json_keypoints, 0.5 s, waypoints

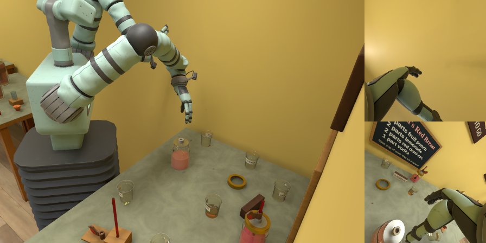R 444 -118 259, 0 -6 -100, 8 -99 6, 79, tips 13 -6 104, 18 84 105, 4 86 106. L 365 216 471, -5 96 -26, -75 -21 -63, 81, tips 13 23 96, 18 -102 95, 3 -105 94. Camera 240 -990 759, 19 84 -51, 98 -19 5
{"right": {"points": [443.5, -111.0, 379.1, 439.8, -69.2, 256.3, 447.9, -167.5, 262.4], "thumb": [13.1, -6.4, 104.5], "index": [17.7, 84.4, 105.4], "middle": [3.7, 85.5, 105.7]}, "left": {"points": [370.8, 100.4, 502.6, 326.9, 205.5, 439.7, 402.5, 226.6, 502.6], "thumb": [12.8, 23.0, 95.6], "index": [17.7, -102.4, 94.8], "middle": [3.3, -104.7, 94.4]}}

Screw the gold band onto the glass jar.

{"right": {"points": [461.3, -122.8, 382.1, 439.4, -105.5, 255.0, 504.7, -179.7, 273.5], "thumb": [13.1, -10.9, 102.7], "index": [17.7, 89.4, 103.8], "middle": [3.7, 89.3, 104.7]}, "left": {"points": [371.2, 100.2, 502.5, 327.3, 205.3, 439.6, 402.9, 226.4, 502.5], "thumb": [12.9, 20.8, 97.5], "index": [17.7, -100.0, 97.0], "middle": [3.4, -101.8, 98.5]}}
